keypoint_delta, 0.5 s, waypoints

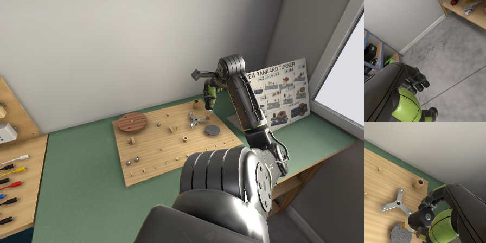R 114 410 618, 1 100 2, -17 -2 98, 27, tips 16 25 124, 25 67 125, 7 68 125, -10 43 56, -22 42 51. L -373 309 -516, -1 100 0, 91 1 42, 41, tips 15 -19 124, 21 -75 125, 4 -75 125, -13 -75 121, -28 -76 109. Base. Head -70 40. Camera 594, 0 64 77, 100 0 0

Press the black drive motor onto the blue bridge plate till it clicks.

R533493319514499523483500475t505539483i496479493m499481492r500500500l500500500 L500501499496499498505499502t500500500i500500500r500500500l500500500 B500500500
